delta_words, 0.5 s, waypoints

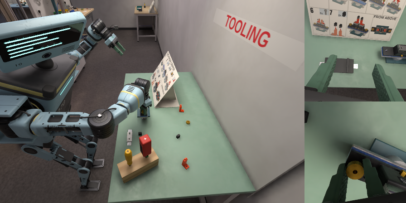R -49 659 647, 0 100 -1, -66 1 75, 25. L -208 404 992, 65 76 -5, -8 0 -100, 58. Base. Camera 1590, 1 66 75, 100 -1 0

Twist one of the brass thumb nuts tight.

R right 0 cw 43 close 7 L up 1 near 1 B500500500
